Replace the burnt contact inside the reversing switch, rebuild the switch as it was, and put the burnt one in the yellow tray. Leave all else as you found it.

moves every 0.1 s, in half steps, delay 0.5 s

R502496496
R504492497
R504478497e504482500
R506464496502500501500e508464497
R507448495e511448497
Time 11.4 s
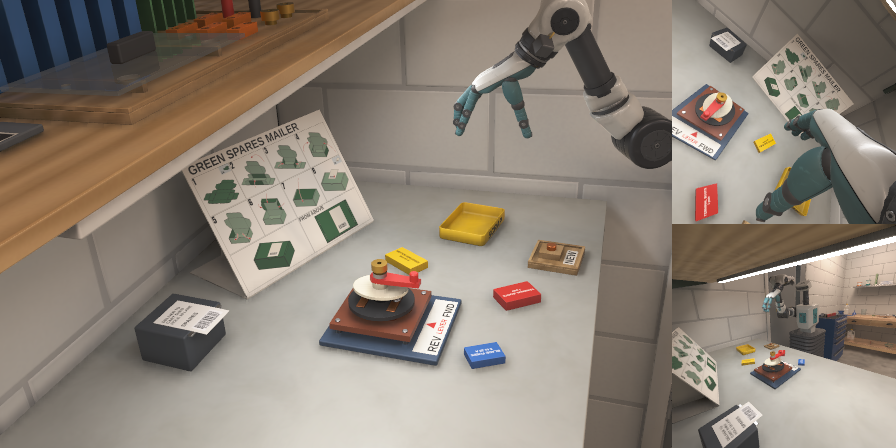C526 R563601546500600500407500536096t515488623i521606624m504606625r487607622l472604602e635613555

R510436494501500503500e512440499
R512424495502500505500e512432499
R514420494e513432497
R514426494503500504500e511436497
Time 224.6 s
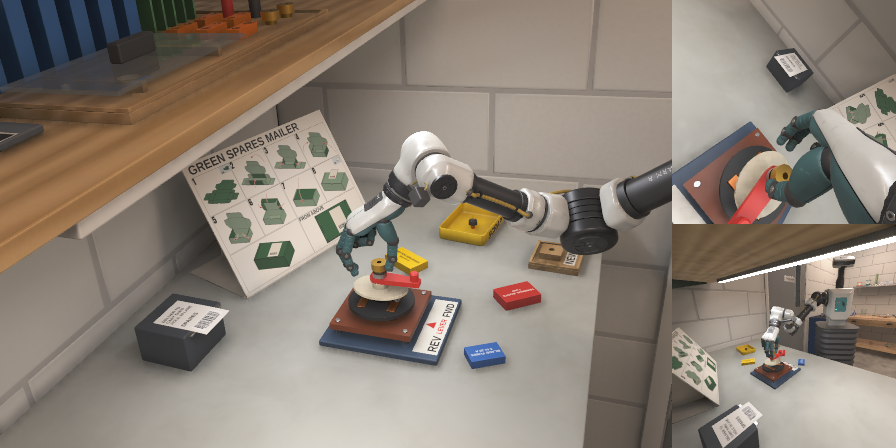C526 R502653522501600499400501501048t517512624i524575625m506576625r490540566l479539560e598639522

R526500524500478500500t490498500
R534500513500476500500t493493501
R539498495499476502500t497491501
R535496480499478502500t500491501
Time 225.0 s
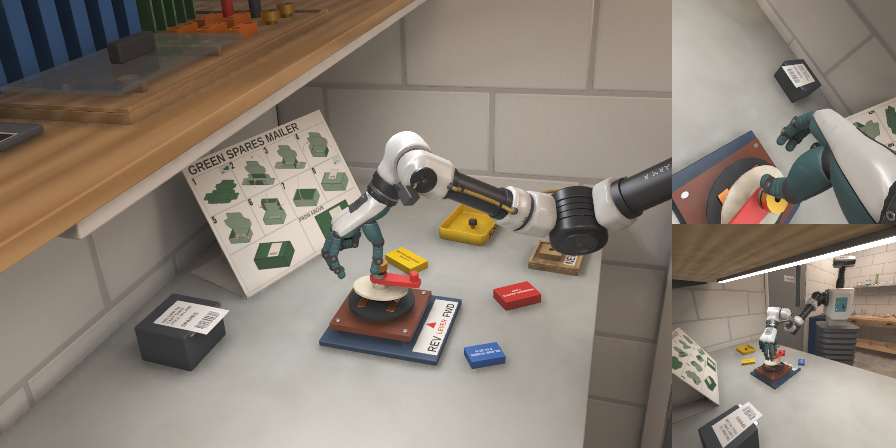C526 R497653524500600500401500486036t520525624i524575625m506576625r490540566l479539560e594635523

R526496471500478500500t502494500
R515496463500478500500t505496501
R500496462500478500500t506499500
R489496465500478500500t507503500
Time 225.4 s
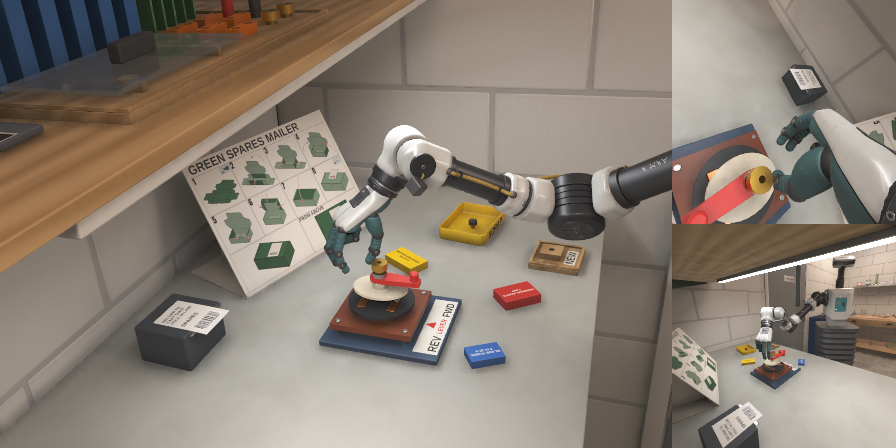C526 R501653528501600500404500472037t510523624i524575625m506576625r490540566l479539560e600633531

R480498474500478500500t507507500
R472496485500478500500t504510500
R471496499500478500500t500512500
R476496512499478502500t496513499
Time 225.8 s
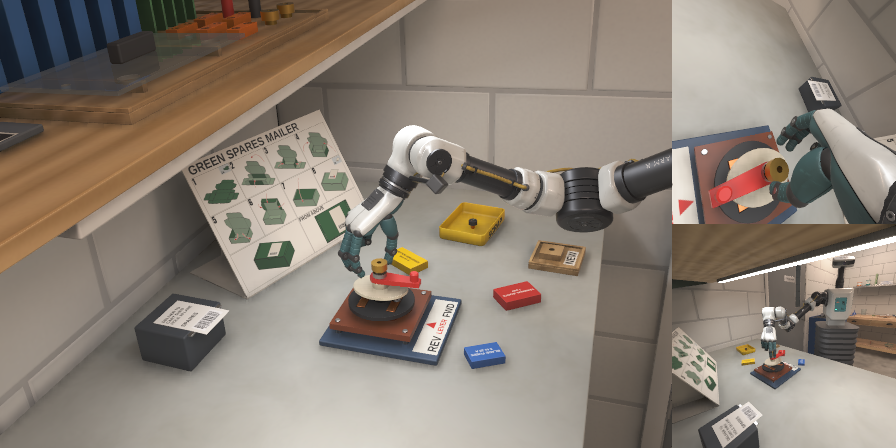C526 R506653522500600500410500456049t510511624i524575625m506576625r490540566l479539560e601633532

R488498528499476502500t492509499
R501498532500476500500t490503500
R518498530502478501500t490497500
R531498523502476501500t493492501
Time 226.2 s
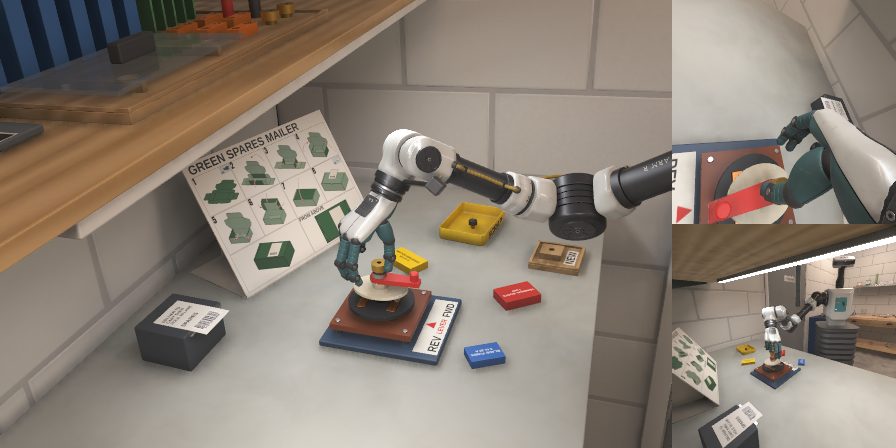C526 R502653518500600500417500444048t522512625i524575625m506576625r490540566l479539560e593632525

R544500507502456501500t496488502
R549498496501436498500t501486502
R538500501501428498500t505488502
R522500514500432500500t508494501
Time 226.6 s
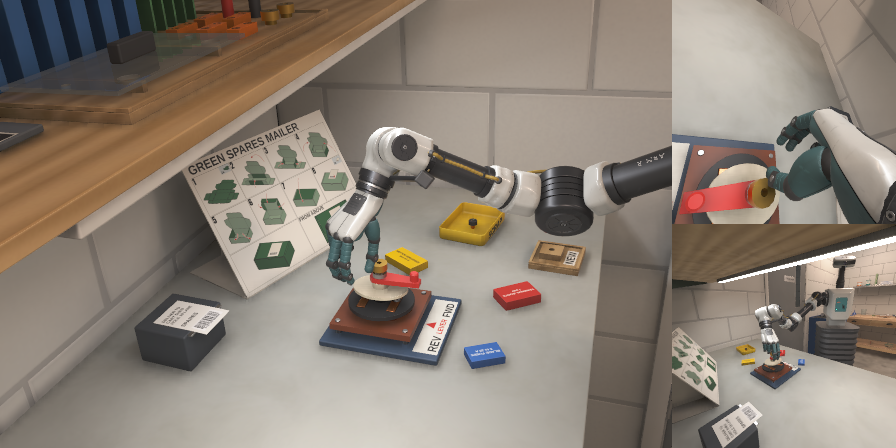C526 R500653522500600499429499430030t514530623i524575625m506576625r490540566l479539560e590627526

R510500512500454500500t505500500
Rt503503500
R504496502500496500500
R505494503500500500500
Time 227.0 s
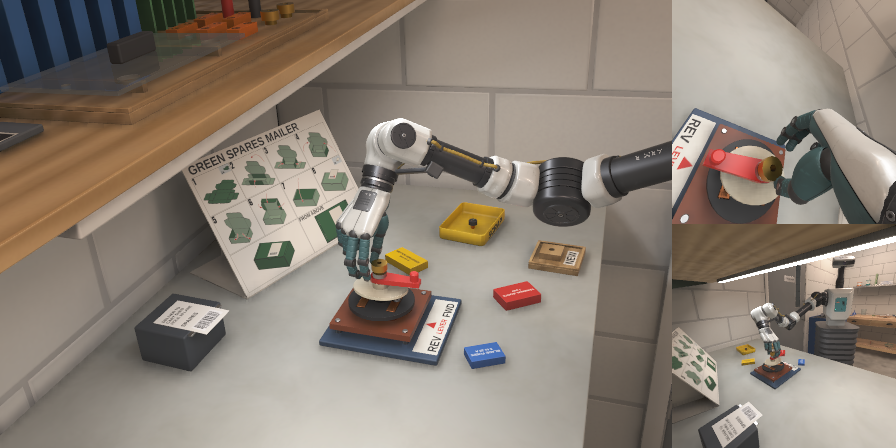C526 R508654524500600500461500408044t510516624i524575625m506576625r490540566l479539560e588623527

Rt500501500
hold
hold
R505496496
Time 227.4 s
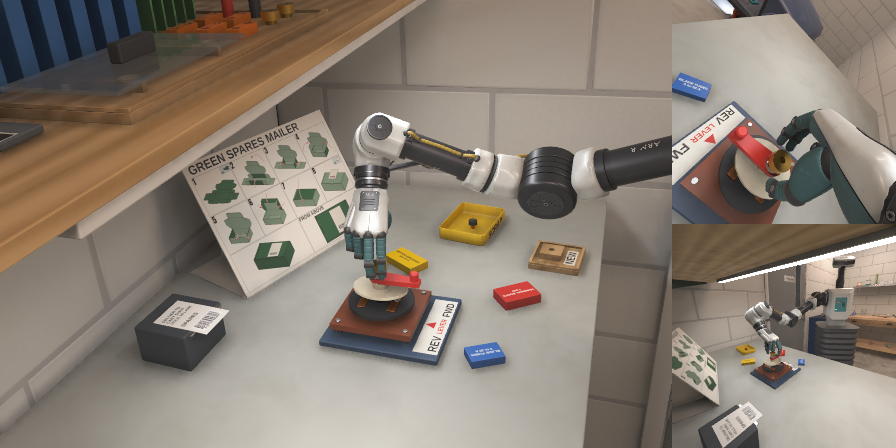C526 R508654526500600500481500402043t515517625i524575625m506576625r490540566l479539560e583618523

R505496494
hold
hold
hold
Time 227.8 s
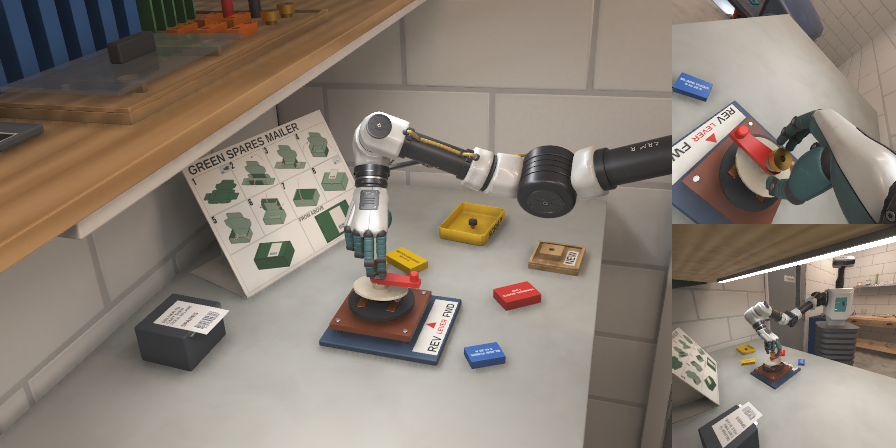C526 R508654526500600500481500402043t515518625i524575625m506576625r490540566l479539560e583618523

Rt500505500i500496500m500495500
hold
Rt500505500i500496500m500495500
Rt500505500i500496500m500495500
Rt500505500i500496500m500495500
Rt500505500i500496500m500495500
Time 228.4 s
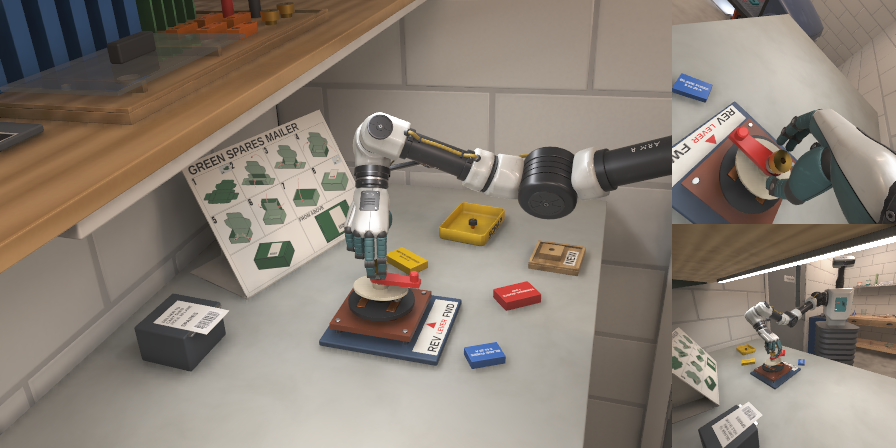C526 R509654526500600500481500402040t515519625i524574625m506574625r490540566l479539560e583619523

Rt500501499i500496500m500495500
Ri500496500m500495500
Ri500496501m501500500
Ri500496500
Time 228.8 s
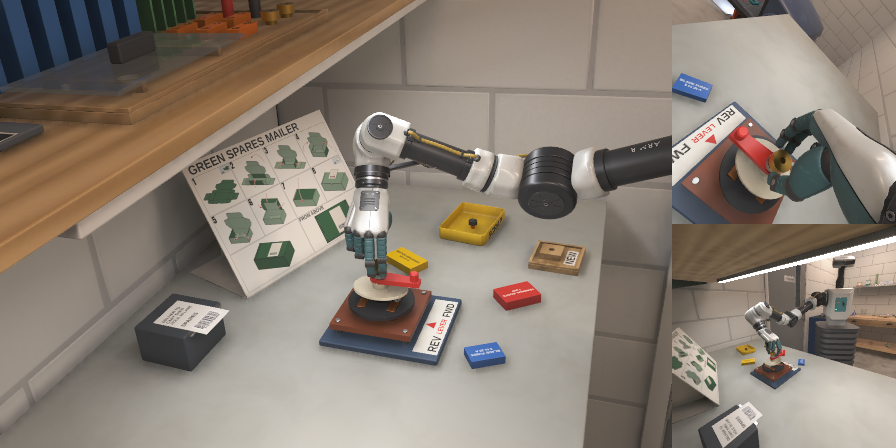C526 R508654526500600500481500402029t515525625i524569625m506568625r490540566l479539560e583619523

Rt500500501i500494500m500501499
Rt500504500i499497499m500496499
Rt501515496i498492497m499491497r500500498l500500498
Rt502525491i498488495m499487495r500500497l501500497
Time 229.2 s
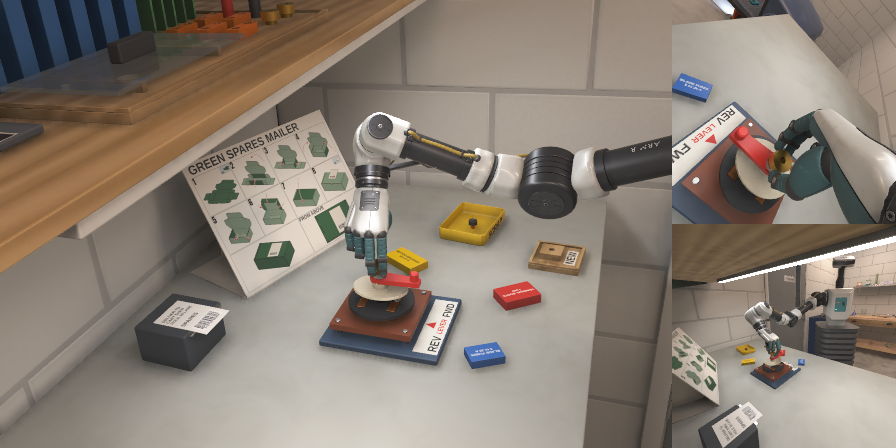C526 R508654525500600500481500402024t515525624i524564625m506564626r490540566l479539560e583619523

R503496499500512500500t502525491i498487495r500500497
R502496501500538500500t502521493i498489496r500500497l501501497
R503496499502558501500t502522493i498488496r500500497
R503494499502566501500t502525491i498486495m500487494r500500497l500500498
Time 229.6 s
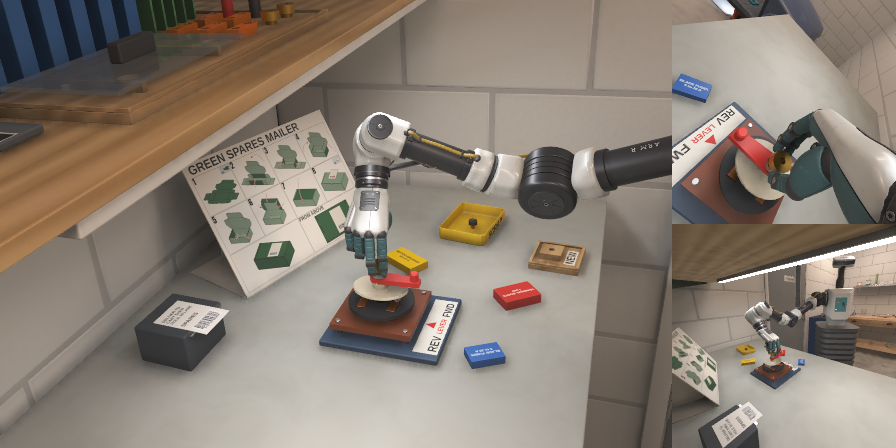C526 R509654525500600500481500402022t515526624i524562626m506564625r490540565l479539559e583619523

R501494498500566500500t502528490i497485495m500485494r500500497l500500498
R501496498499568502500t503530488i497485494m499484493l500500498
R501496498499568502500r500501498l500501498
R501494498500568500500m499485493l500501498
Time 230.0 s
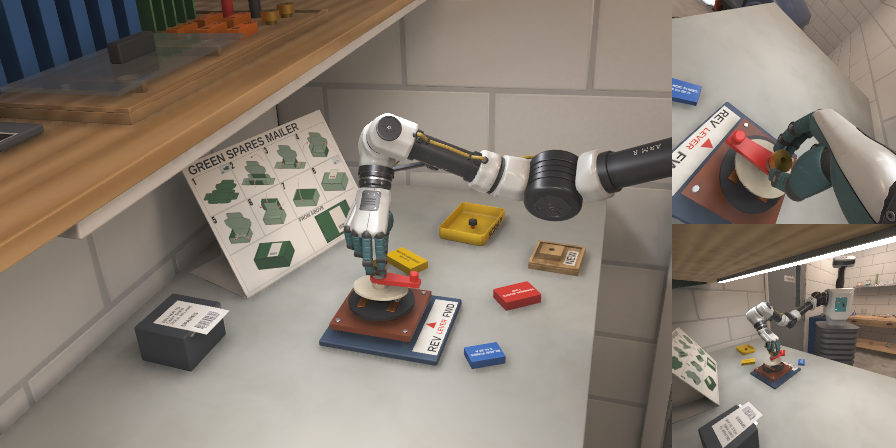C526 R509654525500600500460500409020t516527624i524562625m506564625r490540561l479540555e590624529

R500494500500568500500
R500496500500568500500m499484493r499501499l500501499
R500494500500568500500
R499494502502568501500t508530488i497487495r499501499
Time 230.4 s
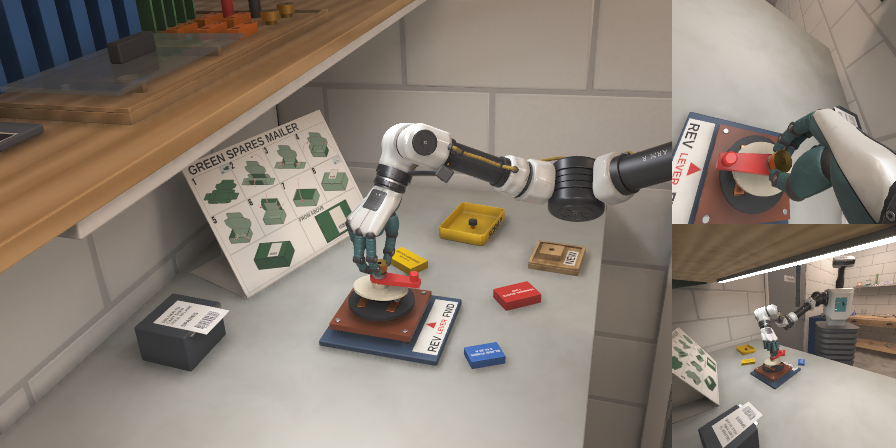C526 R508654525500600500419500442019t514528624i524561625m506563625r491541558l479540553e602629536

R499494502502556501500
R501494503502532501500t512530489r500501499
hold
R501494503t515530489m500483492
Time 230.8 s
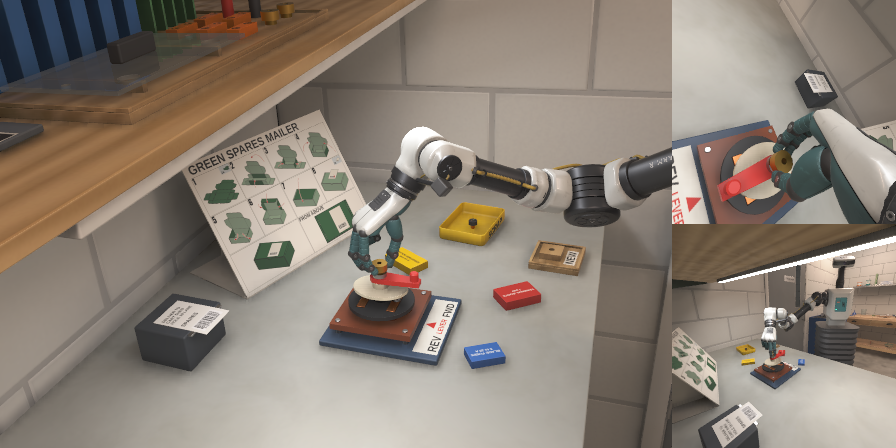C526 R508654525500600499401500485019t509528623i525560625m506564625r490542557l478542551e606634535

hold
R501494503501514498500
R501494503501538498500t516530488i496487495
R501494503500560500500
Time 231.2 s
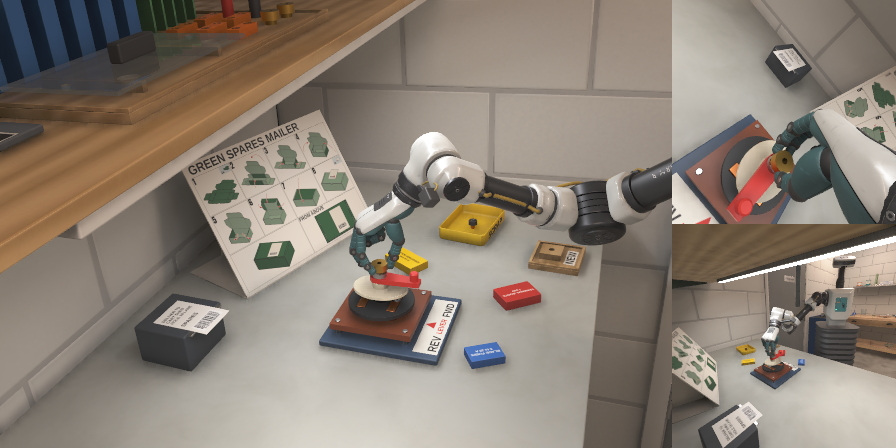C526 R508654525499600500400499505018t508528623i525559624m506564625r490542556l478542551e606639531

R501494503500570500500
R502494505501572498500t517531488m498482492
R502494505501570498500t520531487i495486494
R503496499501570498500
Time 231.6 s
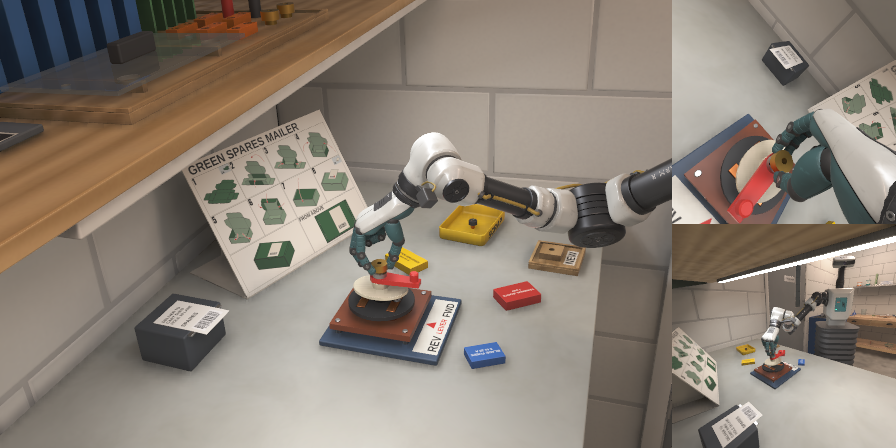C526 R508654525500600500401500515018t509528623i526559625m507564625r490542556l478542551e605640528

R502496496501570498500t520532487i495483493m500490495
R496494491500558500500t518531487i497482493m500496498
R492494489500532500500
R492494489t509530488i498480493m500493498
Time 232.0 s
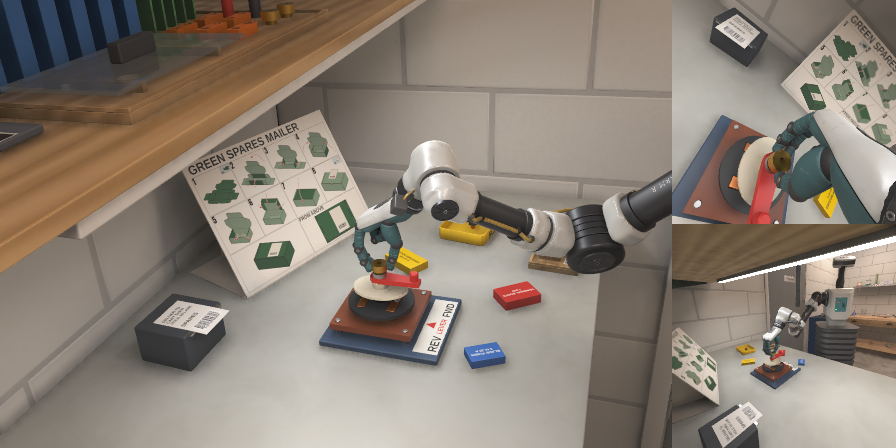C526 R508654527500600499419500559017t508528623i525561625m506559624r490542556l478542551e599645514

hold
hold
Rt512523492i495483494m499495498
Rt511508498i497495498m500506501r500499504l500500501
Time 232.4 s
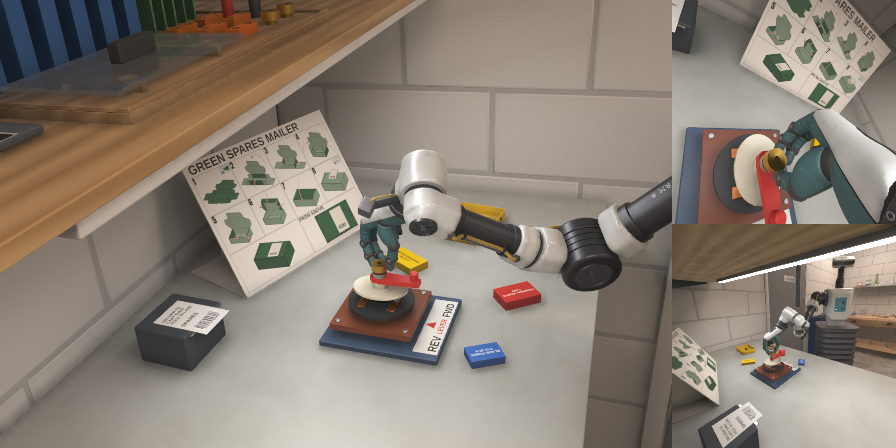C526 R509654528500600500447500585012t508531623i524562625m506553621r490542556l478542551e593644504

Rt510488503i498510500m501520504r500498508l501498506
Rt510480504i499516500m500525504r500499506l501498507
Rt512479503i499516499m500521502
Rt509486500i499509499m500509500r500500502l500499503
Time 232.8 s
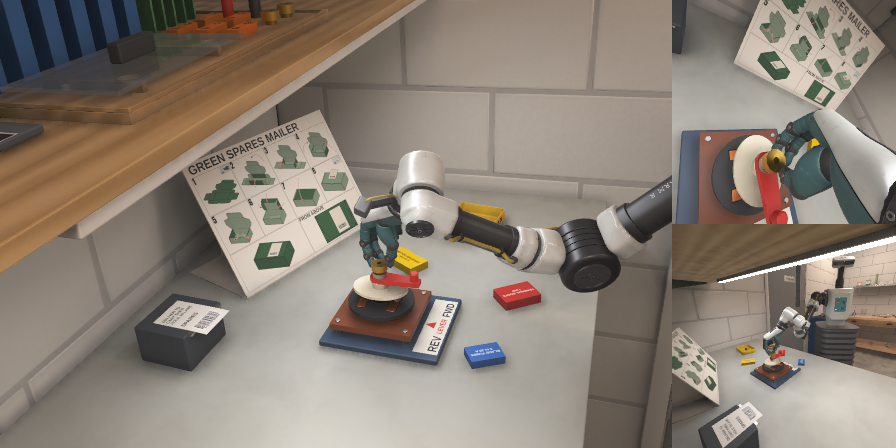C526 R509654528500600501448499586004t505537621i526561626m506551622r490542556l478542551e593644503

Rt502496500i500502500m500502500r500499503
Rt499501500r500500502
Rt498503500r500500501
hold
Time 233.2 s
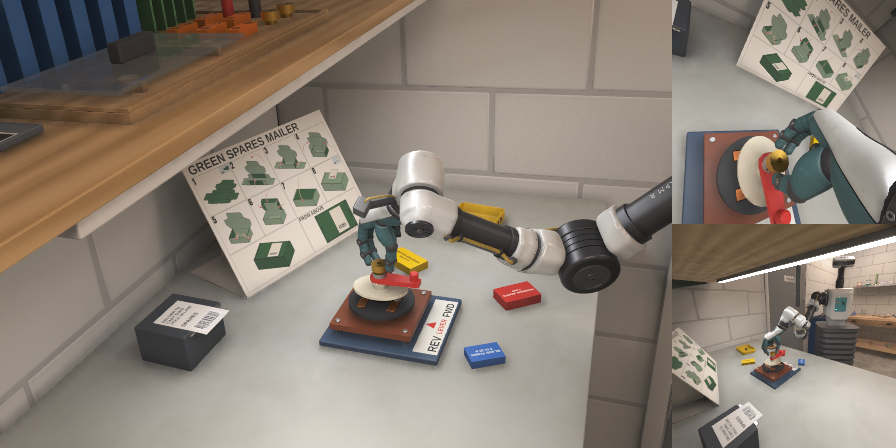C526 R508654526500600500448500585046t516516625i524577625m506577625r490541563l479540558e592644502

R501486498t499501500
R501468498
R507444495504500502500
R521424490509500505500
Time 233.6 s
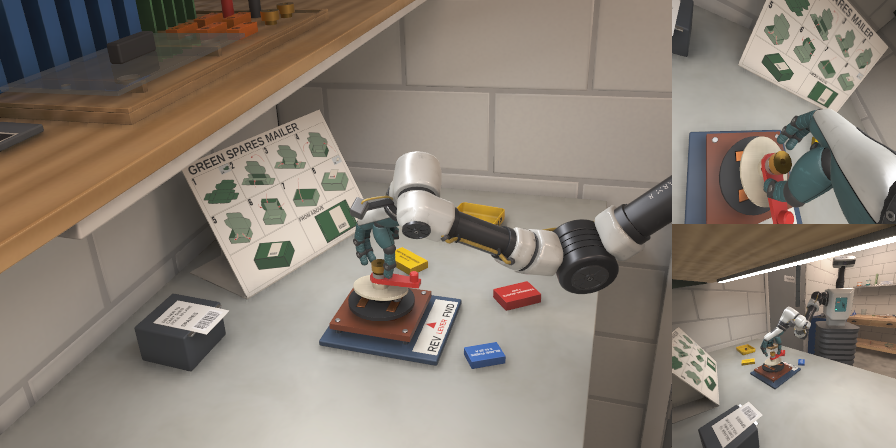C526 R508654526500600500447500585047t516515624i524578625m506578625r490540566l479539559e592644503

R536418483515500510500
R549428476522500514500
R552448473525500513500
R545462478521500511500
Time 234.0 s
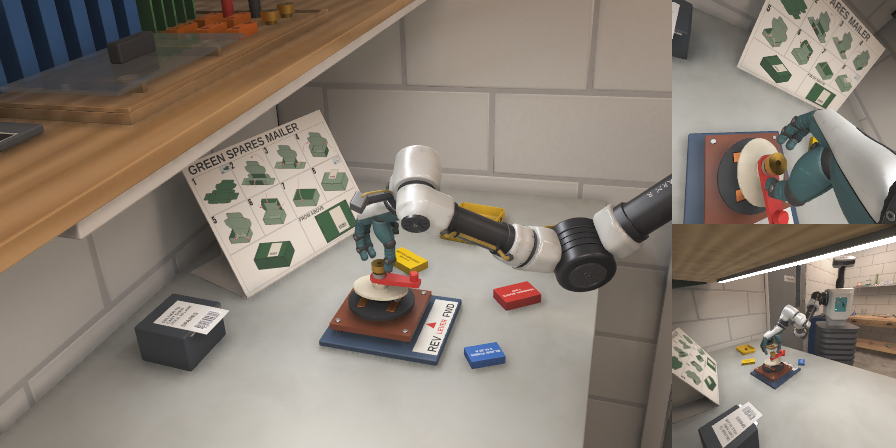C526 R508649526499600501447499585046t515516624i524577626m506578625r490540566l479539559e590642502

R530476486514500507500
R514486494
hold
hold
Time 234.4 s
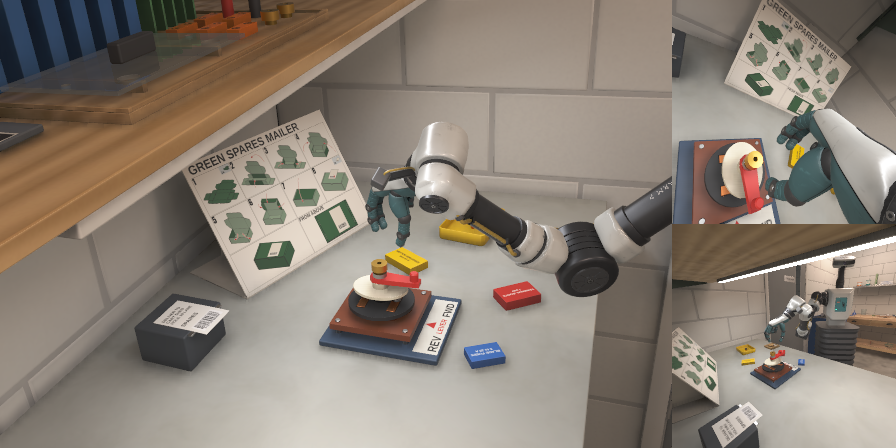C526 R518634522490598516448481584046t515516624i524577626m506578625r490540566l479539559e592645498

hold
hold
hold
hold
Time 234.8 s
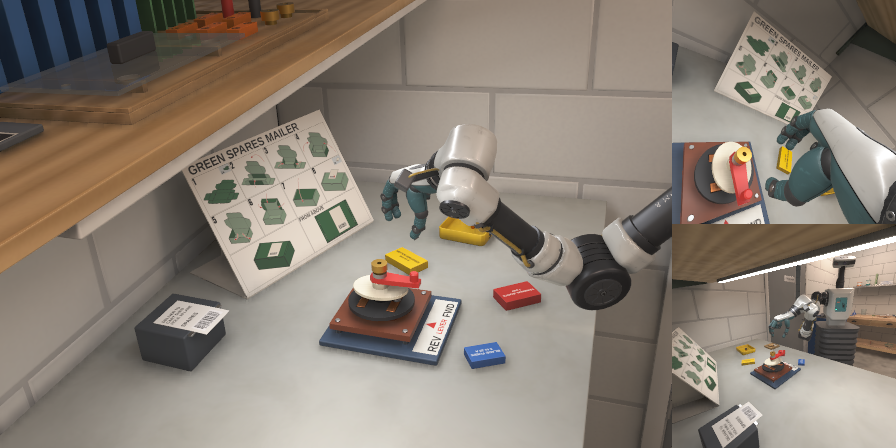C526 R520631522488597520449476583046t515516624i524577626m506578625r490540566l479539559e594647496

hold
hold
hold
hold
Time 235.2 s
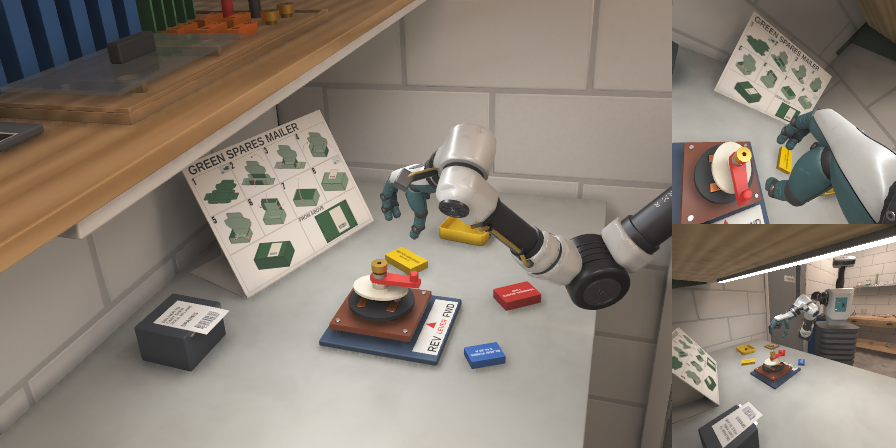C526 R520631522488597520449476583046t515516624i524577626m506578625r490540566l479539559e594647496

hold
hold
hold
hold
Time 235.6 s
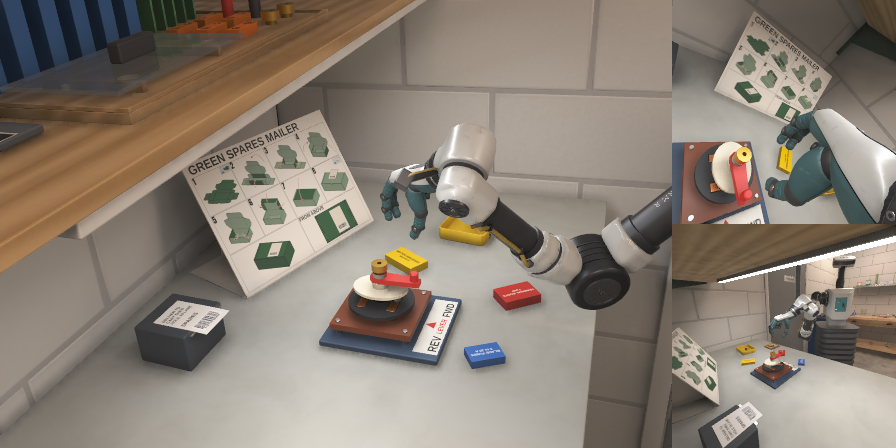C526 R520631522488597520449476583046t515516624i524577626m506578625r490540566l479539559e594647496

done
